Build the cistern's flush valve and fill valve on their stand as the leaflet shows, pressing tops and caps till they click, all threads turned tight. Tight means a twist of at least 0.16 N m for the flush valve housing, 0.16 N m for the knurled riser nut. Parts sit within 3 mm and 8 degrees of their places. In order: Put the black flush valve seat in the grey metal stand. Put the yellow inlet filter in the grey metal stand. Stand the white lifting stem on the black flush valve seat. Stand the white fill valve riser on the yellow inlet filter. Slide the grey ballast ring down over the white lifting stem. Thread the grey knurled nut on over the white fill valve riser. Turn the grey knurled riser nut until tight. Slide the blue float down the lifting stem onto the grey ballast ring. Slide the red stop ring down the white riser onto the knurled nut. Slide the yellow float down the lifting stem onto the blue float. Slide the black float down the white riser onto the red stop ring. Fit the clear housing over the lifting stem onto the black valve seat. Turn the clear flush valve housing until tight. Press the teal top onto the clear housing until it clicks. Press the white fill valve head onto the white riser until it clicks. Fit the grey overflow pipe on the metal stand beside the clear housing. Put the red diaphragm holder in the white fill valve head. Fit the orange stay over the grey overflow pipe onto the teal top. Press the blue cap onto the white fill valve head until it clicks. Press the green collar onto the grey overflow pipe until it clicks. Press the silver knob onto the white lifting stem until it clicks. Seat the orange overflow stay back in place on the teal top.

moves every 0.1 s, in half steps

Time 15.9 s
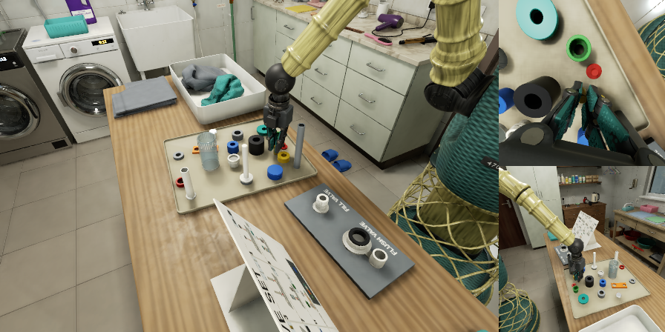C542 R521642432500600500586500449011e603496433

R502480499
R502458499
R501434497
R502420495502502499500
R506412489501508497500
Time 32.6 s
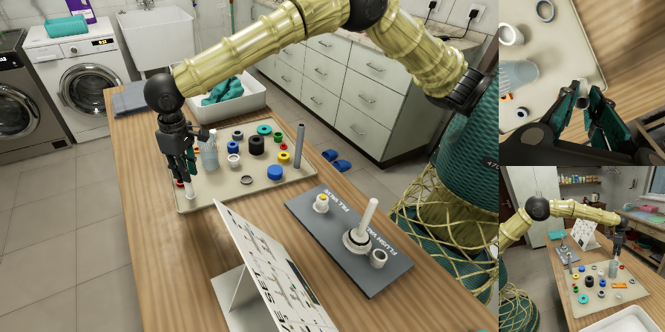C542 R453627385500600499460500408019e563536423

hold
R502480499
R506458499
R524446496
R547448492
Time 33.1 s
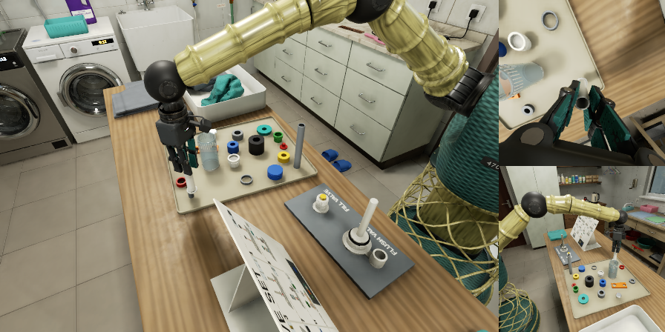C542 R456618385500600499460499408019e565532424

R573458487
R591468483
R600476483e567428507
R600480483e567434507
R598484484e567440502
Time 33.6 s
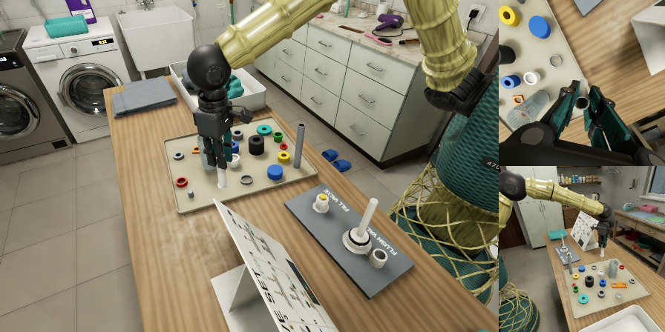C542 R479612381499600499460499408019e583512425

R599484481e568444500
R601486480e569448502
R601486480
R600488483
R599490481
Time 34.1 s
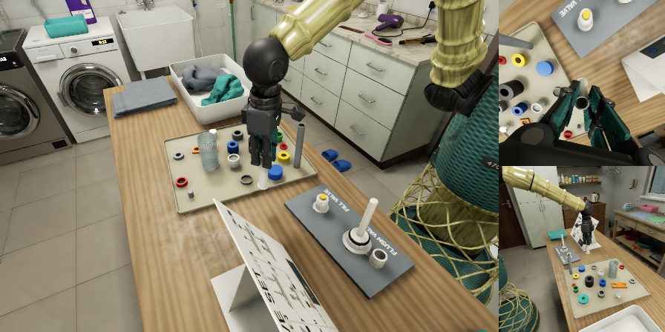C542 R507608376500600499460499408019e604497425

R601490480
R601492480
R599494481
R597496482
R583500484
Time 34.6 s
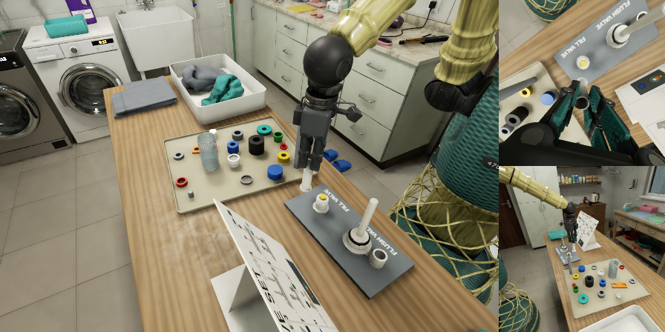C542 R537606371499600500460499408019e624488424

R567502487
R546508490
R531510495e512496503
R516508497e502498504
R505502498e501500502
